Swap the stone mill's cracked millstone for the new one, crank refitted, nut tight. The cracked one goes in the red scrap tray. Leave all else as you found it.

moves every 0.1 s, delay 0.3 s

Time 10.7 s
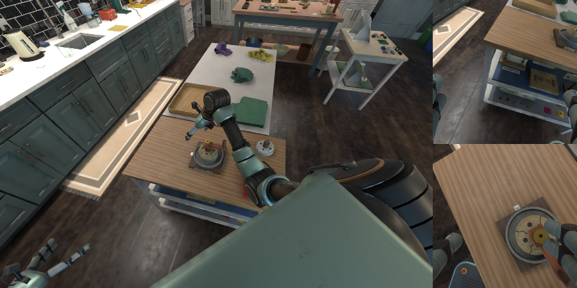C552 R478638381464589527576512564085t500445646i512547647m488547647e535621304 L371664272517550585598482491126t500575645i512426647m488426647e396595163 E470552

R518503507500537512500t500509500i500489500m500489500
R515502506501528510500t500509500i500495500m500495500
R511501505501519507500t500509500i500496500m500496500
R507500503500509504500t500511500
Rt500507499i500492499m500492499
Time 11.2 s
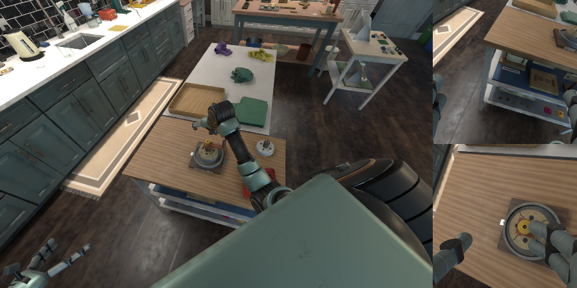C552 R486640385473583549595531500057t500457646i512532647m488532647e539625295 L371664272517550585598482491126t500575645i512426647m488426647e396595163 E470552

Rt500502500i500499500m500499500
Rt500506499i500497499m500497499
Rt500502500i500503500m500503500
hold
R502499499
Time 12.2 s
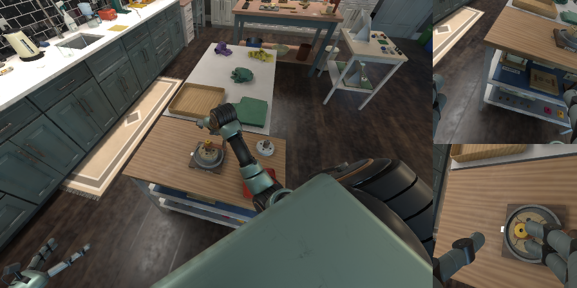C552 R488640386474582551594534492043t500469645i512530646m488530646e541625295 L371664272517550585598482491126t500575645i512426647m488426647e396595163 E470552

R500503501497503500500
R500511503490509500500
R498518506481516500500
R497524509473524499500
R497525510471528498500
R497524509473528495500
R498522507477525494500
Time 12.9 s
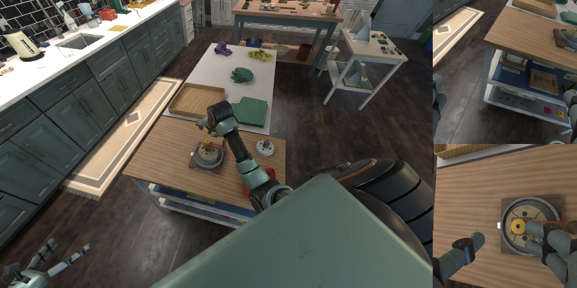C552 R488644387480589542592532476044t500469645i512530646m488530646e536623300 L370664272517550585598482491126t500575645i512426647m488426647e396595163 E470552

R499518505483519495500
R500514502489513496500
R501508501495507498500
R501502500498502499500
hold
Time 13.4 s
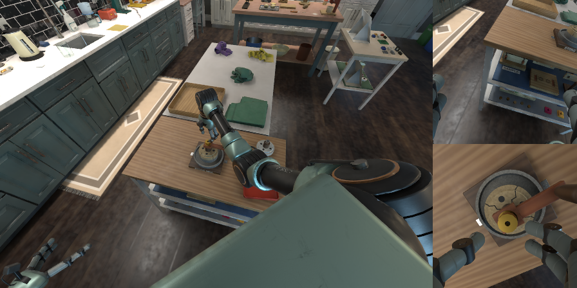C552 R486657390498600505571505430044t500469645i512530646m488530646e525609318 L371664271517550585598482491126t500575645i512426647m488426647e396594162 E470552

hold
R502508499501502500500
R502515499501503500500t500506499i500496499m500496499
R501519499500503500500t500503500i500497500m500497500
R501517499t500507498i500494499m500494499
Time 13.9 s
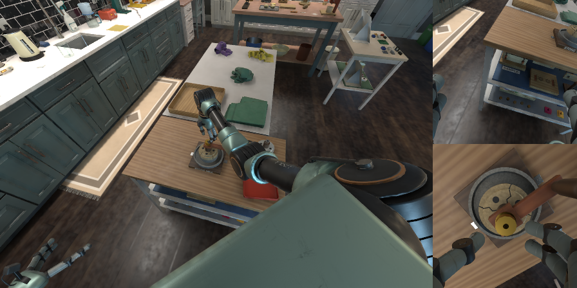C552 R486659391500600499567499425044t500469645i512530646m488530646e523606321 L371664271517550585598482491126t500575645i512426647m488426647e396594162 E470552

R501513499t500500501i500499501m500499501
R502509499
R501505500
Rt500499500
hold
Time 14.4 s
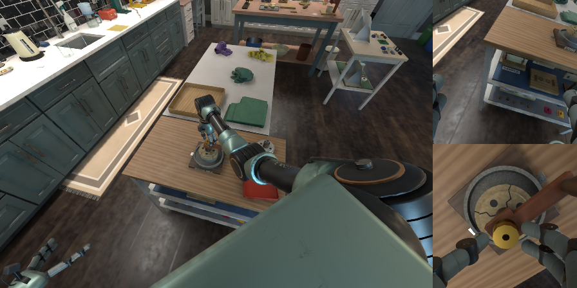C552 R486668391501600500564499423035t500474645i512526646m488526646e523606320 L371664271517550585598482491126t500575645i512426647m488426647e396594162 E470552

hold
Rt500509500i500491500m500491500
Rt500504499i500497499m500497499
Rt500514496i500488497m500488497
Rt500505500i500494500m500494500
Rt500498501i500500501m500496501
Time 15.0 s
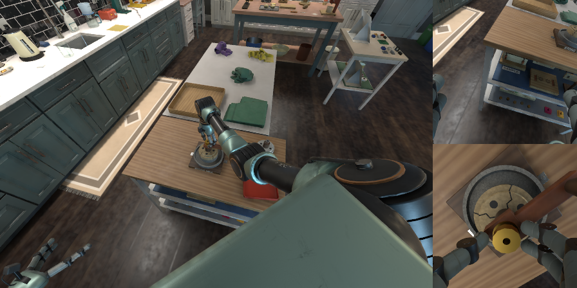C552 R486669391500600500564500423030t500476646i512523647m488523647e523606320 L371664272517550585598482491126t500575645i512426647m488426647e396594162 E470552

Rt500507498i500494499m500495499
Rt500520491i500484494m500486494
Rt500526488i500481492m500482492
R501499499500495500500t500524489m500484493
R501499499500487501500t500526487i500480491m500482492
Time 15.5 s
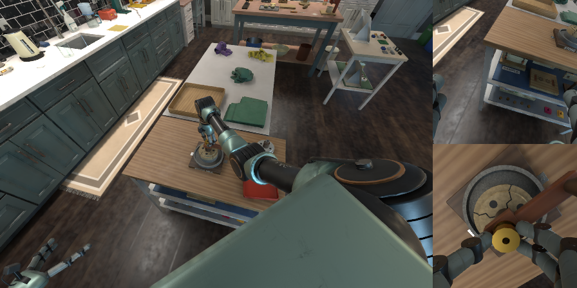C552 R486669391500600500564500423021t500480645i512519646m488518646e523606321 L371664272517550585598482491126t500575645i512426647m488426647e396594163 E470552

R501500499500473501500m500481492
R501500499500457500500i500479491
R502499499501446500500t500527486i500478490
R502499500500443500500i500476490
R502499501500443500500
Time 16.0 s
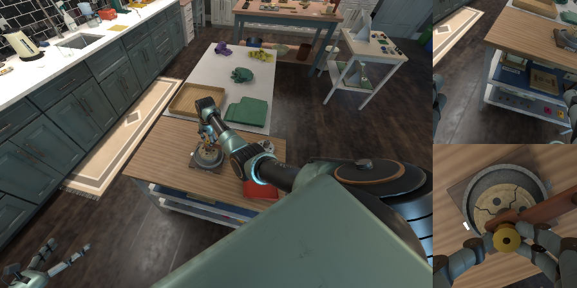C552 R486669391500600499582500443019t500482644i512520646m488516645e523606320 L371664272517550585598482491126t500575645i512426647m488426647e396594162 E470552

R501499500500442500500
R501499500500443501500
R501499501500443501500
R501499501500444501500
R500499501500444501500
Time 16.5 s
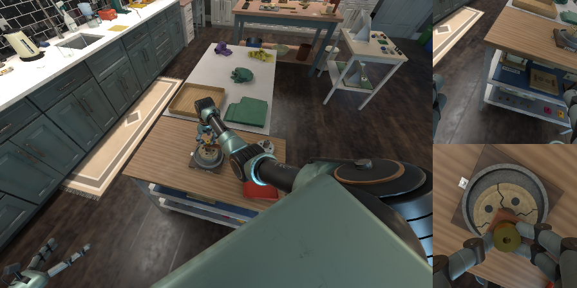C552 R486669390501600500592499539019t500482644i512520646m488516645e523607320 L371664272517550585598482491126t500575645i512426647m488426647e396595163 E470552

R500499501500442500500
R500499500500443500500
R500499500500443501500
R499499500499444501500
R499499500500442500500
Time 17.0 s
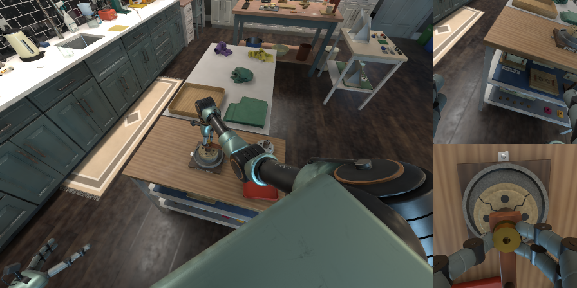C552 R486669390501600500515500599019t500482644i512519646m488516645e523607320 L370664272517550585598482491126t500575645i512426647m488426647e396595163 E470552

R499499499500442500500
R499499499500442500500
R499499499499443500500
R499499498499442500500
R499499498499443500500
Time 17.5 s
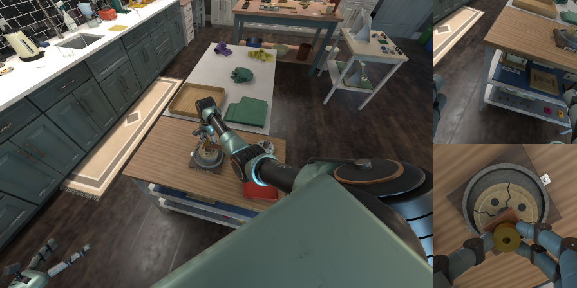C552 R487669391500600501424500565019t500482644i512519646m488516645e523607320 L370664272517550585598482491126t500575645i512426647m488426647e396595162 E470552

R500499498500443500500
R500499498500443500500
R500499497499443500500
R500499498499443500500
R501499498500443500500
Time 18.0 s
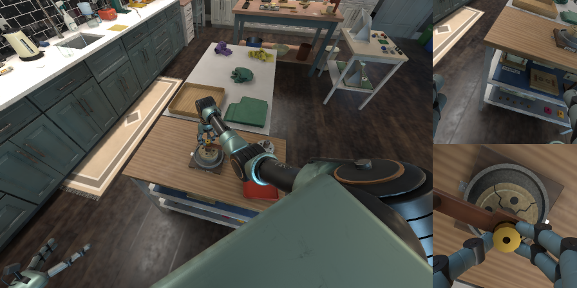C552 R487669391500600501408500460019t500482644i512519646m488516645e523607320 L371664271517550585598482491126t500575645i512426647m488426647e396594162 E470552

R501499497500443500500
R501499498500443500500
R502499498500444500500
R502499498500456500500
R502499499500476500500
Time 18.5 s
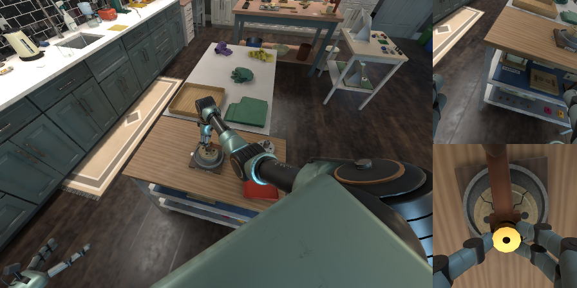C552 R486669391500600500477500403019t500482644i512519646m488516645e523606320 L371664271517550585598482491126t500575645i512426647m488426647e396594162 E470552

hold
hold
R503499499
hold
hold
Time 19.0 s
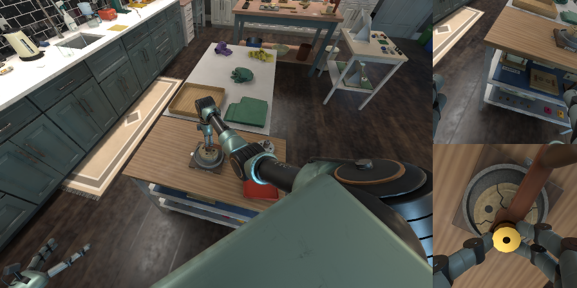C552 R486669391500600500527500404019t500482644i512519646m488516645e523606320 L371664271517550585598482491126t500575645i512426647m488426647e396594162 E470552

Rt500515494i500487496m500491497
Rt500499500i500499500m500499500
Rt500499500i500501500m500501500
Rt500498500i500503500m500503500
Rt500498500i500504500m500504500
Rt500495500i500505500m500508500
Rt500493500m500509500
Rt500496501i500503500m500507501
Rt500498501m500503501
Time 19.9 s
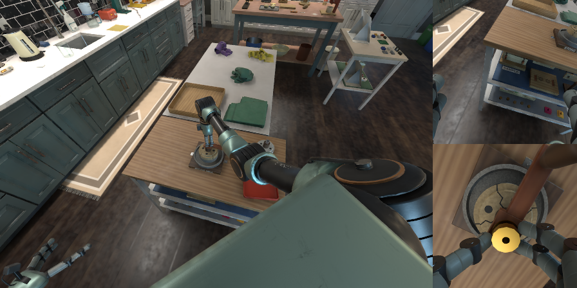C552 R486669391500600500527500404026t500478644i512523646m488520646e523606320 L371664272517550585598482491126t500575645i512426647m488426647e396594162 E470552

hold
R501499499500513500500
R501499499500535500500
R501499499500552500500
R502499499500557500500
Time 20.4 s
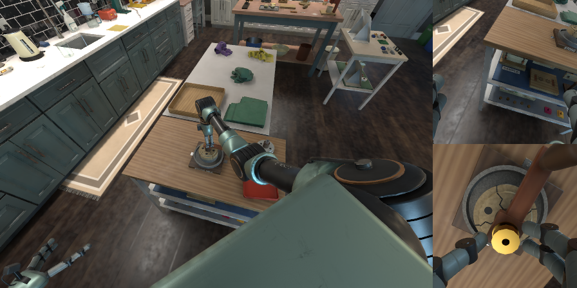C552 R486669391500600500526500403037t500472645i512527646m488527647e523606320 L371664272517550585598482491126t500575645i512426647m488426647e396594162 E470552

R502499499500558500500
R502499499500558500500
R501499499500558500500
R502499499500559500500
R502499499500559500500
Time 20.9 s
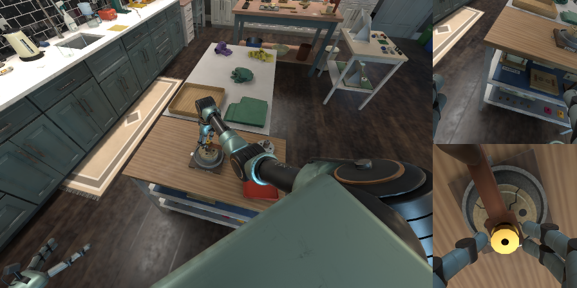C552 R486669391500600500438500422037t500472645i512527646m488527647e523607320 L371664272517550585598482491126t500575645i512426647m488426647e396594162 E470552

R502499499500559500500
R501499499500559500500
R501499499500557500500
R500499499500558500500
R500499499501558500500
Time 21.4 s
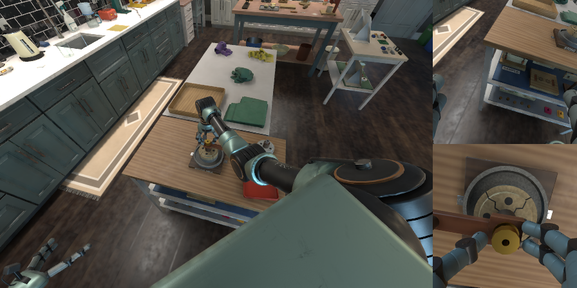C552 R487669390500600500401500515037t500472645i512527646m488527647e523607320 L371664272517550585598482491126t500575645i512426647m488426647e396594162 E470552

R501499499501558500500
R501499499500559500500
R501499499500559500500
R501499500500559500500
R501499500500558500500
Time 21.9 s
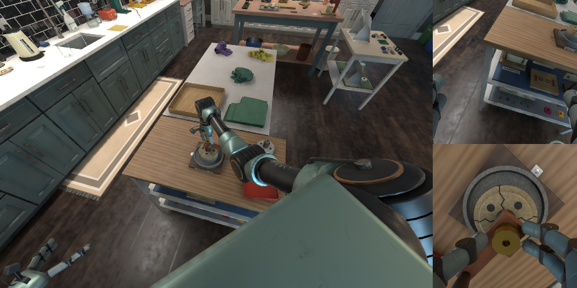C552 R486669390500600500463500593037t500472645i512527646m488527647e523607319 L371664272517550585598482491126t500575645i512426647m488426647e396594162 E470552

R501499500500558501500
R501499499500559500500
R501500499500558500500
R500499500501558500500
R501499500500559500500
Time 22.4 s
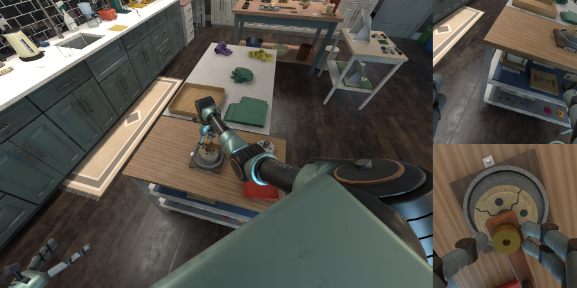C552 R486669390500600499570500571037t500472645i512527646m488527647e523607320 L371664272517550585598482491126t500575645i512426647m488426647e396594162 E470552

R501499500500558500500
R502499500500559500500
R501500500500559500500
R502499500500560500500
R502499500500546500500
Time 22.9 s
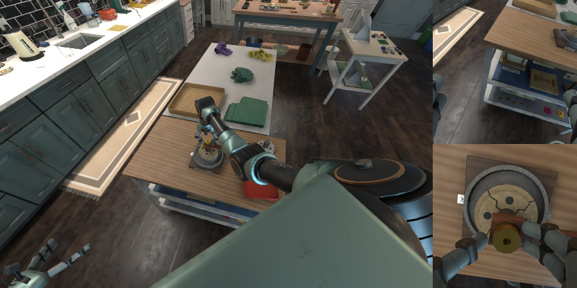C552 R486669391500600500597500476037t500472645i512527646m488527647e523606320 L371664272517550585598482491126t500575645i512426647m488426647e396594162 E470552

R502499499500523500500
R501499499
hold
hold
Rt500508500i500492500m500492500
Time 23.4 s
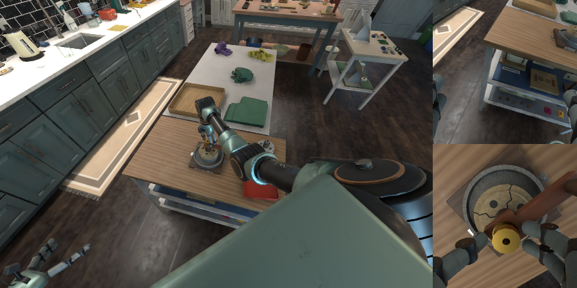C552 R486669391500600500563500423037t500472645i512527646m488527647e523606320 L371664272517550585598482491126t500575645i512426647m488426647e396594162 E470552

Rt500512500i500489500m500488500
Rt500512500i500489500m500488500
Rt500502499i500499499m500498499
Rt500509495i500493497m500494497
Rt500518491i500486494m500488494
Rt500522490i500483494m500485494
